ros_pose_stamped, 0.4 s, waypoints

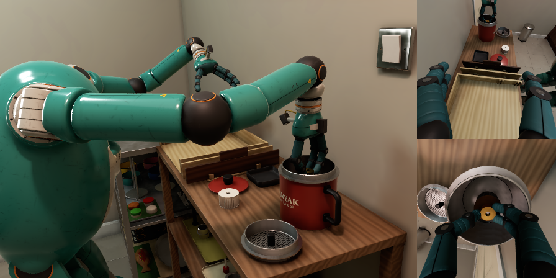R 596 -278 129, 0 0 -100, 91 41 0, 18, tips 0 -17 145, 12 18 146, -12 17 146. L 520 216 273, 12 -82 -56, -99 -16 2, 126, tips 0 75 145, 12 -74 147, -12 -74 147. Camera 188 -981 479, 22 93 -31, 96 -25 -7
right_pose: {position: {x: 0.5961, y: -0.2783, z: 0.1294}, orientation: {x: 0.545, y: 0.838, z: 0.000, w: 0.002}}
right_gripper: {position: 0.0178}
right_thumb: {thumb_x: 0.0000, thumb_y: -0.0171, thumb_z: 0.1446}
right_index: {index_x: 0.0115, index_y: 0.0180, index_z: 0.1460}
right_middle: {middle_x: -0.0115, middle_y: 0.0174, middle_z: 0.1460}
left_pose: {position: {x: 0.5199, y: 0.2161, z: 0.2727}, orientation: {x: 0.675, y: -0.572, z: 0.350, w: 0.308}}
left_gripper: {position: 0.1261}
left_thumb: {thumb_x: 0.0000, thumb_y: 0.0751, thumb_z: 0.1454}
left_index: {index_x: 0.0115, index_y: -0.0741, index_z: 0.1465}
left_middle: {middle_x: -0.0115, middle_y: -0.0741, middle_z: 0.1465}

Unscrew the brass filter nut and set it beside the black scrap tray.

right_pose: {position: {x: 0.5971, y: -0.2799, z: 0.1295}, orientation: {x: 0.147, y: 0.989, z: -0.001, w: 0.000}}
right_gripper: {position: 0.0031}
right_thumb: {thumb_x: 0.0000, thumb_y: -0.0009, thumb_z: 0.1376}
right_index: {index_x: 0.0115, index_y: 0.0049, index_z: 0.1416}
right_middle: {middle_x: -0.0115, middle_y: 0.0041, middle_z: 0.1415}
left_pose: {position: {x: 0.5201, y: 0.2160, z: 0.2723}, orientation: {x: 0.675, y: -0.571, z: 0.350, w: 0.308}}
